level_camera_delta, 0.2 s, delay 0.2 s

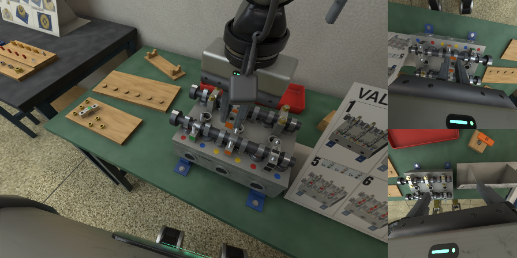R 279 112 296, 0 100 0, 97 0 -25, 110. L 69 238 203, 0 100 0, -86 0 51, 15. Base. Head 14 53. Camera 471, 0 80 60, 100 0 0

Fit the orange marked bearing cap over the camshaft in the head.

R500500500 L511520494500492499485 B500500500
